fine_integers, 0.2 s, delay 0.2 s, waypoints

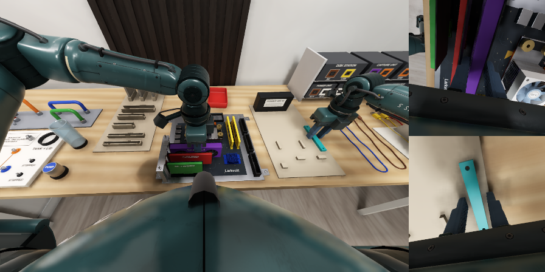R 452 -435 20, 0 0 -100, 5 -100 0, 32. L 358 20 77, 0 0 -100, 100 4 0, 24. Base. Head 0 50. Camera 106 0 427, 64 0 -77, 0 -100 0
45156,-43508,2036,-31406,-712,45,3154,35785,2003,7694,21782,22586,38,2405,0,0,0,-17,8719

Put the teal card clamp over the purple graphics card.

45154,-43527,1832,-31408,-712,27,0,35844,2345,10084,21823,22546,9,2405,68,17,-5,-97,8684
